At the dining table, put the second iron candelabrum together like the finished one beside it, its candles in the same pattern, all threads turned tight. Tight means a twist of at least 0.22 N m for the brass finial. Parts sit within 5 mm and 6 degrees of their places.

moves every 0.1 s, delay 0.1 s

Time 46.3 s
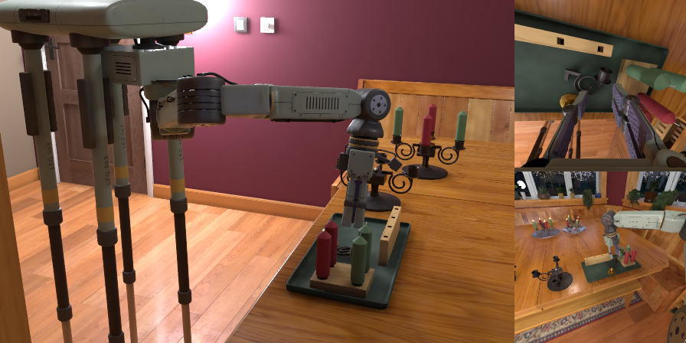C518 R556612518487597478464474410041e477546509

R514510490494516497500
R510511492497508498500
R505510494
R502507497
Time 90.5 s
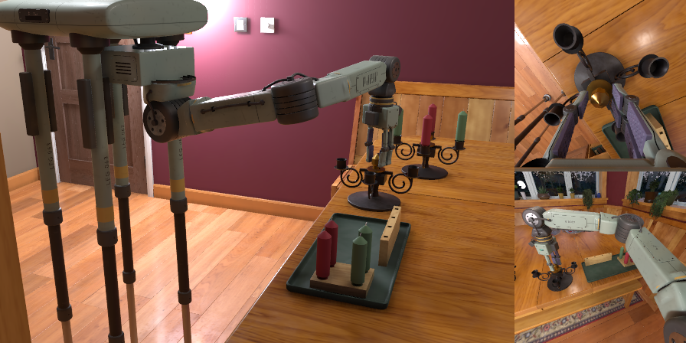C518 R585603608500600500579500439040e522553545

R500500500500451500500
R500500500500467500482
R500500500500482500500
R500500500500495500500
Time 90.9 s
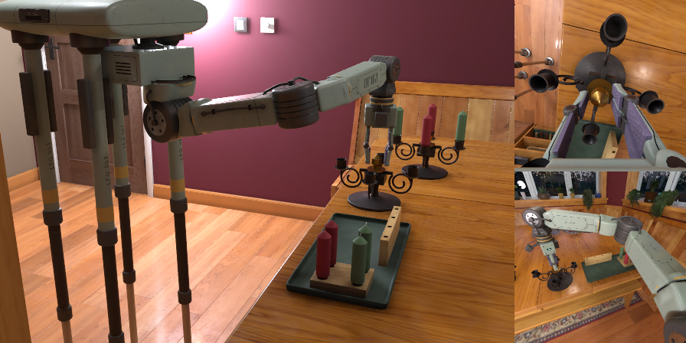C518 R585603608500600500599500488030e522554545

R500500500500511500500
R501500500500526500500e500501500
R501500500500542500500
R501500500500554500500
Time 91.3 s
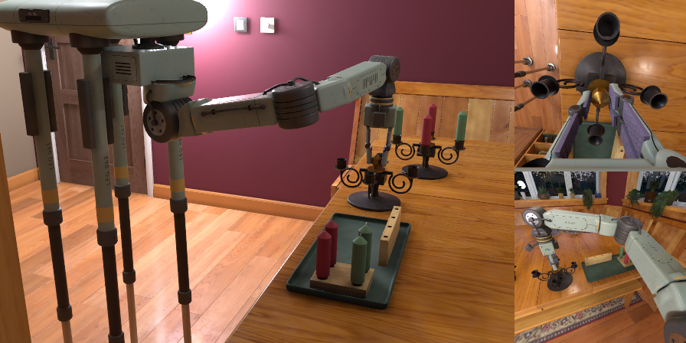C518 R585603608500600500590500457029e522554545

R501500500500562500490
R501500500500563500500
R501500500500563500500
R501500500500563500500
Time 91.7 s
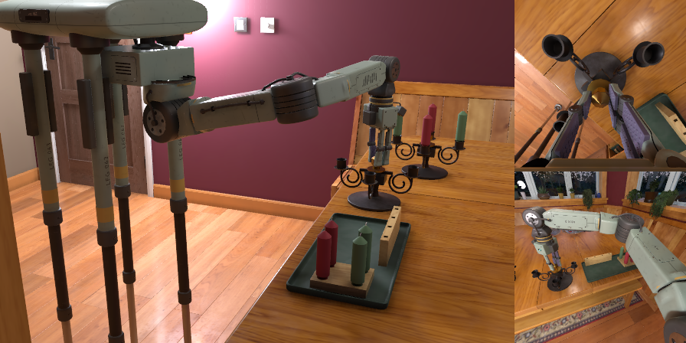C518 R585603609500600500525500403028e521551545

R501500500500564500500
R501500499500562500500
R501500499500563500500
R501500499500561500500
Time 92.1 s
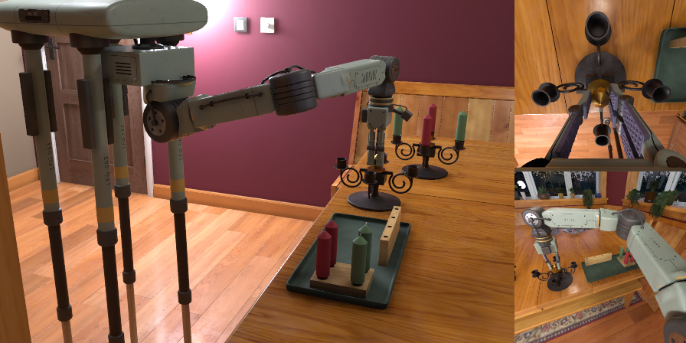C518 R585603609500600500440500420028e520546545

R501500499500549500500e499494502
R501500499500536500500
R500500499500520500500
hold
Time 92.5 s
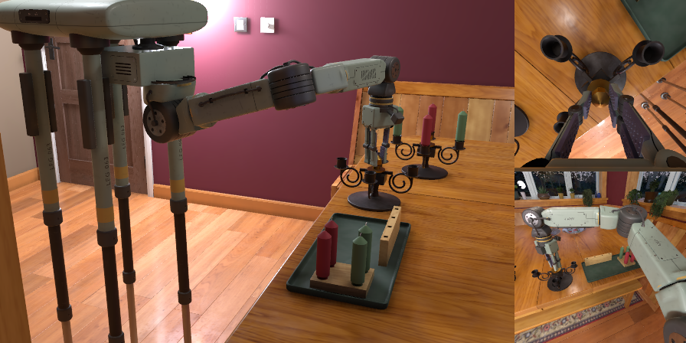C518 R585603609500600500408500461028e520544546

hold
hold
R500500499500506500500
R500500499500513500500
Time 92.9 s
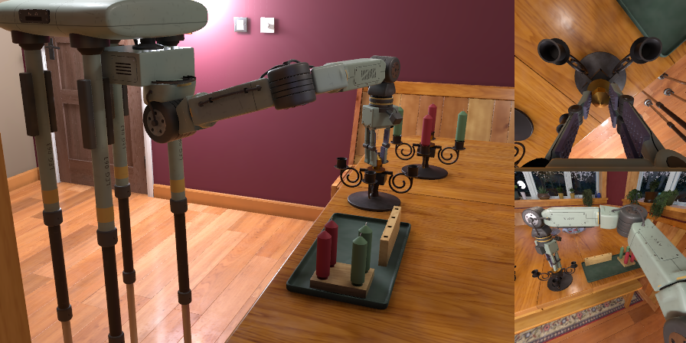C518 R585603609500600500406500467028e520544546

R500500499500523500500
R500500499500529500500
R500500499499528500500
R500500500499520500500
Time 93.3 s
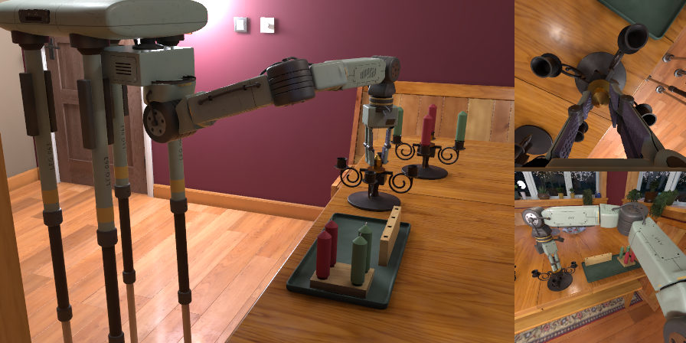C518 R585603609500600500400500500029e519542546

R500500500500511500500
hold
hold
R500500500500502500513
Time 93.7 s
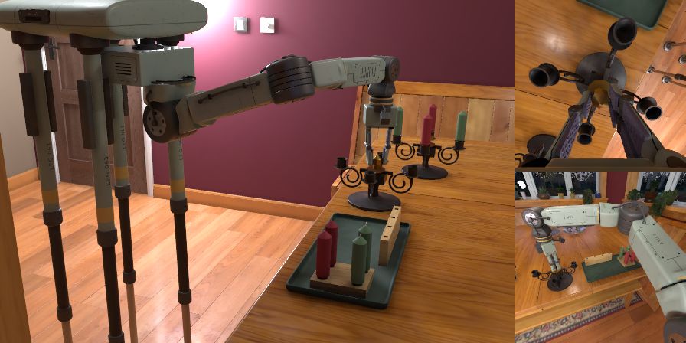C518 R585603608500600500400500506028e519541547

hold
hold
hold
hold
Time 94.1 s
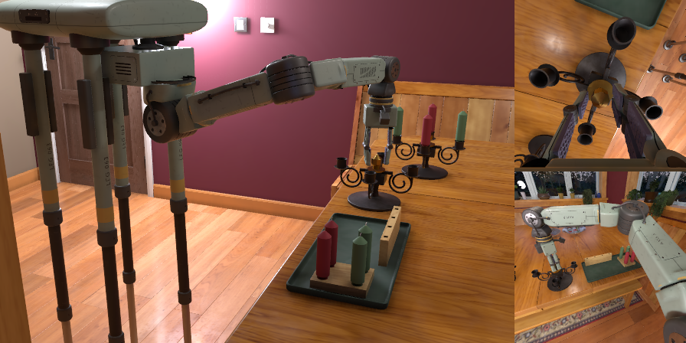C518 R585603609500600500400500507042e519541547

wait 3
R500499500
R500492500
R500484498
R496477491
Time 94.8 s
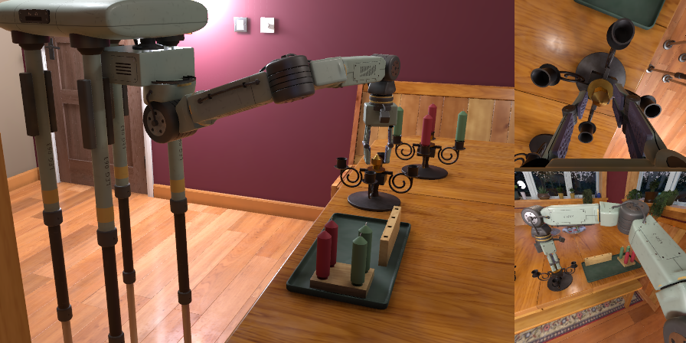C518 R585600608500600500400501507042e518540547

R491476481e488492486
R485482466e484504472
R482490455500499501500e477509463
R479497449e471506461
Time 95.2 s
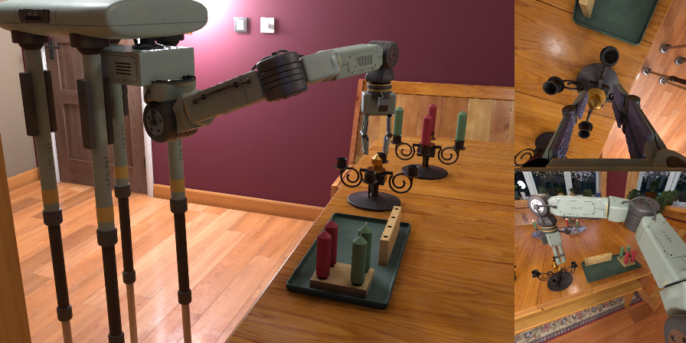C518 R579593596501600500400501507042e511540536

R478499449
R477500448
R478501448500499500500
R479501450
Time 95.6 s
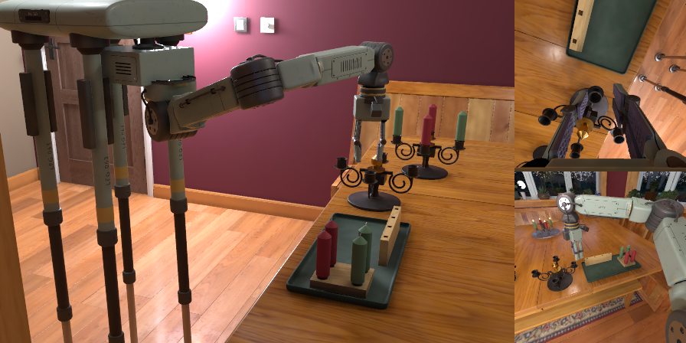C518 R569592572501600500400501505042e496540522

R479501450
R478500450
R478500449500499501503e464506479
R478501449e465508481
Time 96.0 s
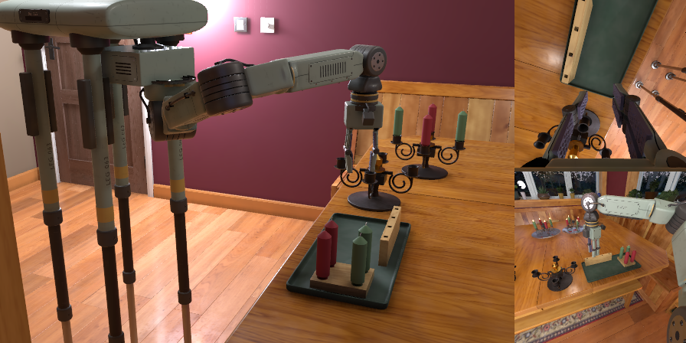C518 R561592553501600500400501505042e481542512

R479501450e466507484
R479500450e467505487
R478500449e467505489
R479500449499499500500e468507490
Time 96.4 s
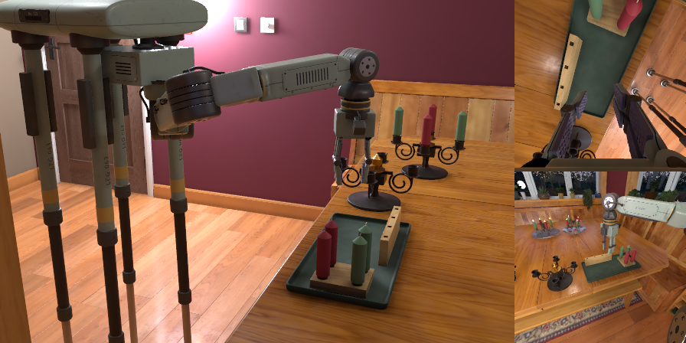C518 R552593532500600501400500504045e466545506

R478501448
R479502452
R480503453
R484505461
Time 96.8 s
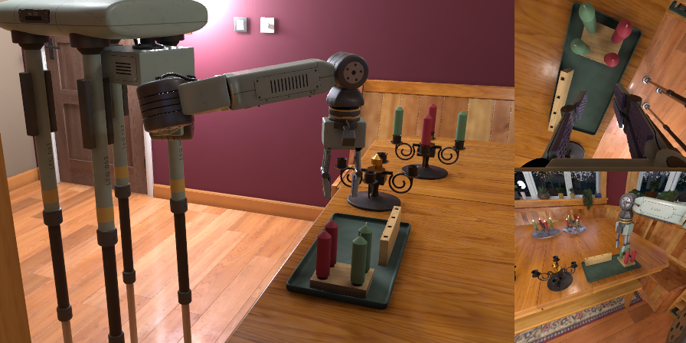C518 R543593511501600500400501503045e454547503

R487508470
R492511482
R496511491
R499507497
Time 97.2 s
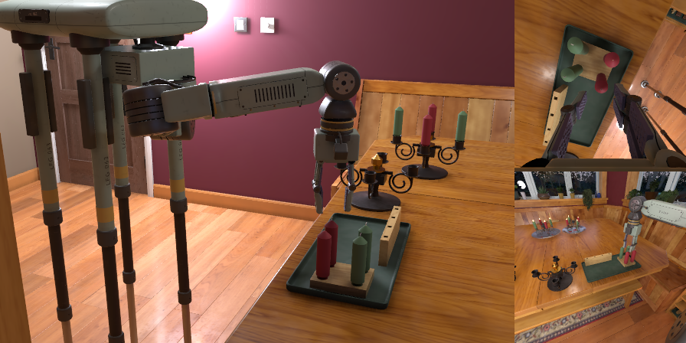C518 R539598502500600500400500503045e449550502

hold
hold
R500500500
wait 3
R500506500
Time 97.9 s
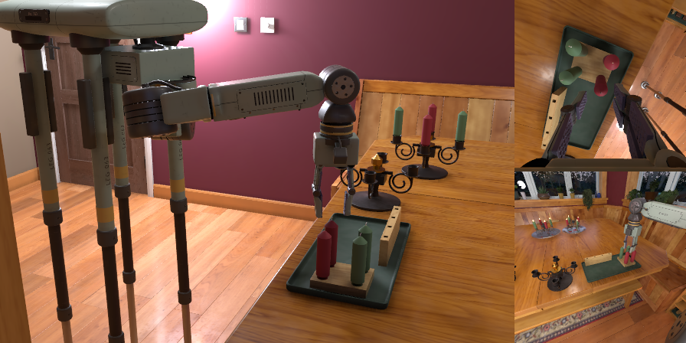C518 R539598502500600500400500503045e449550502

R499513500
R499521499
R499525499
R500526500
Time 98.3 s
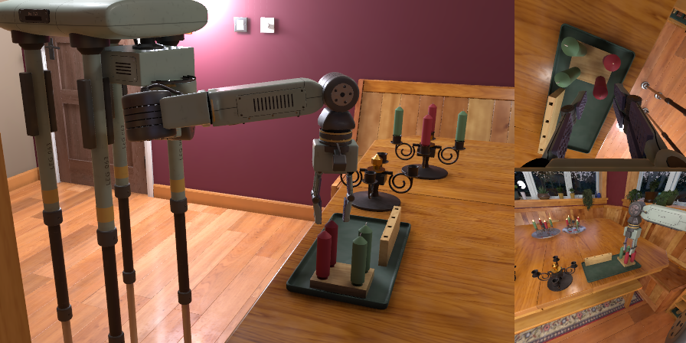C518 R538604502500600500400500503045e448554501

R500525500
R500519500
R500513500
R500506500
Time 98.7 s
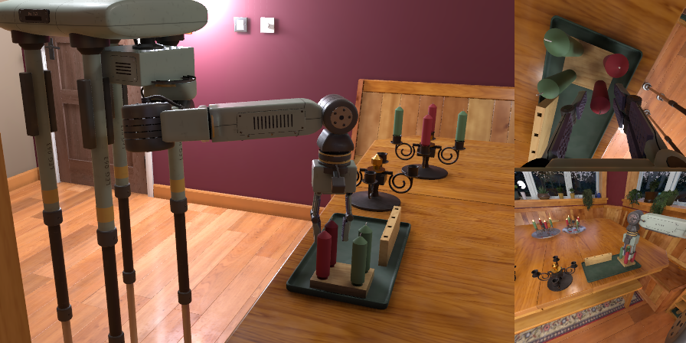C518 R538614502500600500400500503045e448557500

hold
hold
R500499500500500500476
hold
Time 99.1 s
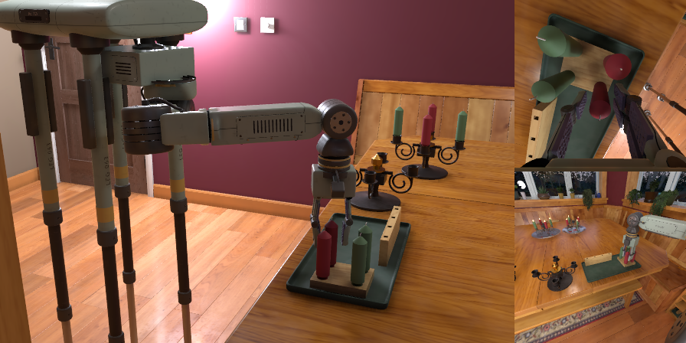C518 R538614502500600500400500503044e448558500

R500500500
hold
hold
hold
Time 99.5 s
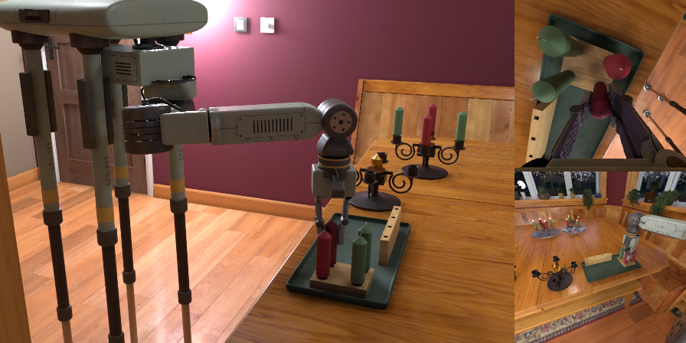C518 R538614502500600500400500503026e448558500

hold
hold
R500500500500500500490
hold
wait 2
